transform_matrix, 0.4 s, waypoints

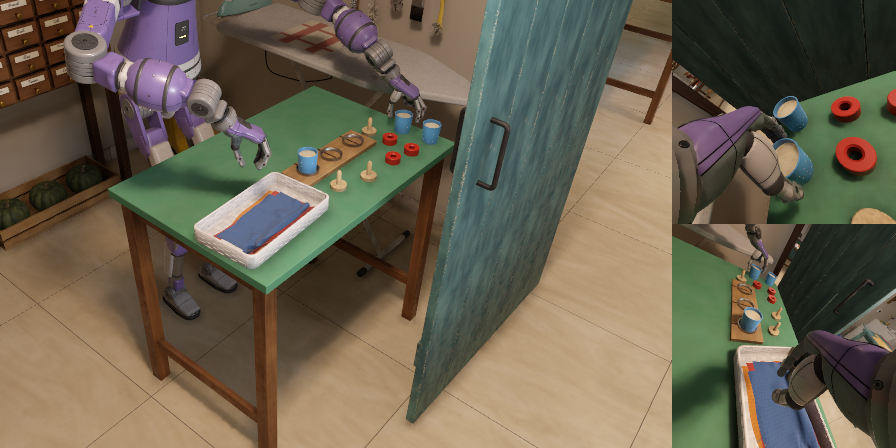R 523 -200 952, 0 0 -100, 56 83 0, 21, tips 15 29 124, 21 64 125, 4 65 125, -13 65 122. L 576 446 852, 0 0 -100, -89 -46 0, 73, tips 15 -3 124, 23 -91 126, 6 -91 126, -10 -40 66. Base. Camera 1549 -1184 1853, -47 63 -61, 77 63 5
right matrix: -0.827 0.562 0.003 0.523 0.562 0.827 -0.004 -0.200 -0.005 -0.002 -1.000 0.952; gripper: 0.021; thumb: 0.015 0.029 0.124; index: 0.021 0.064 0.125; middle: 0.004 0.065 0.125; ring: -0.013 0.065 0.122
left matrix: 0.457 -0.889 0.003 0.576 -0.889 -0.457 -0.004 0.446 0.005 -0.001 -1.000 0.852; gripper: 0.073; thumb: 0.015 -0.003 0.124; index: 0.023 -0.091 0.126; middle: 0.006 -0.091 0.126; ring: -0.010 -0.040 0.066
base: 0.000 0.000 0.000

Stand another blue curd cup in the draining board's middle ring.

right matrix: -0.827 0.562 0.002 0.523 0.562 0.827 -0.004 -0.200 -0.004 -0.002 -1.000 0.952; thumb: 0.015 0.028 0.124; index: 0.021 0.065 0.125
left matrix: 0.457 -0.889 0.003 0.576 -0.889 -0.457 -0.003 0.446 0.004 -0.002 -1.000 0.852; gripper: 0.064; thumb: 0.015 -0.008 0.124; index: 0.023 -0.088 0.126; middle: 0.006 -0.086 0.126
